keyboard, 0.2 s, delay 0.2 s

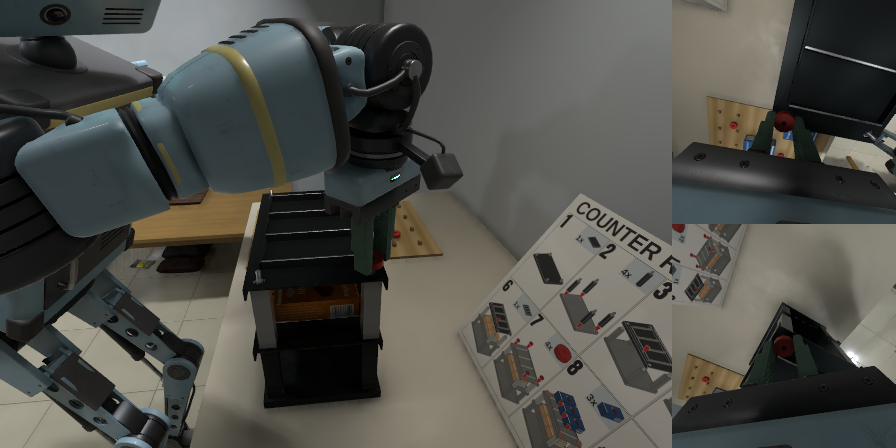R 39 240 354, 0 100 1, -67 1 -74, 27. L 15 241 596, 0 100 0, -100 0 -9, 25. Base. Camera 1307, -1 48 88, 100 2 0

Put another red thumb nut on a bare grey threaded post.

R> e20 x27 L> e20 x25
